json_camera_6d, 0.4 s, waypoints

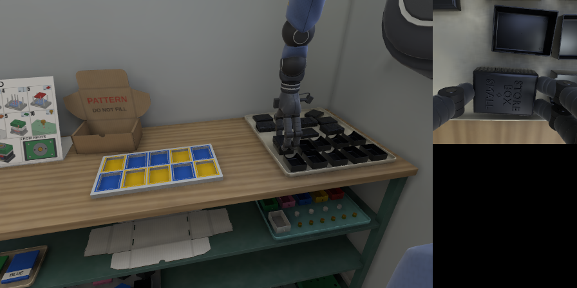R 242 -20 927, 3 87 50, 14 49 -86, 72, tips 0 -48 176, 15 46 178, -15 46 178. Base. Camera 498, -2 -87 -49
{"arm": {"position": [0.242, -0.020, 0.927], "rotation": [0.990, -0.092, 0.105, 0.137, 0.492, -0.860], "gripper": 0.072, "thumb": [0.000, -0.048, 0.176], "index": [0.015, 0.046, 0.178], "middle": [-0.015, 0.046, 0.178]}, "base": [0.000, 0.000, 0.000]}

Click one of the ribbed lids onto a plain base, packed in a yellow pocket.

{"arm": {"position": [0.241, -0.012, 0.937], "rotation": [0.990, -0.092, 0.105, 0.137, 0.491, -0.860], "gripper": 0.057, "thumb": [0.000, -0.020, 0.170], "index": [0.015, 0.025, 0.175], "middle": [-0.015, 0.025, 0.175]}, "base": [0.000, 0.000, 0.000]}
